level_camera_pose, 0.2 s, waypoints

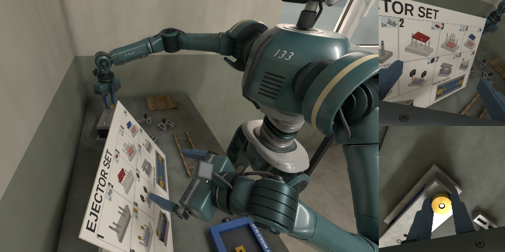R -336 477 796, -1 100 0, 46 1 89, 26. L -12 331 277, -72 40 56, 49 -28 83, 110. Base. Camera 1424, 4 58 81, 100 -7 0
R416619449499600500546501589026 L497583319428540556549472583110 B500500500

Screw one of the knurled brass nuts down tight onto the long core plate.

R416619449499600500575501566000
